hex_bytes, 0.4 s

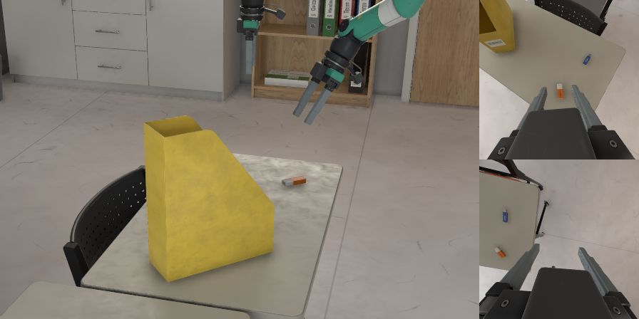R 40 547 2007, 0 100 0, 12 0 99, 80. L 171 594 1708, -49 85 -20, -41 -2 91, 50. Base. Camera 1500, 1 39 92, 100 -1 0

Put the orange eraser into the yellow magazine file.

7FD803A2480A8278010006E57F79CD800800800600800800800
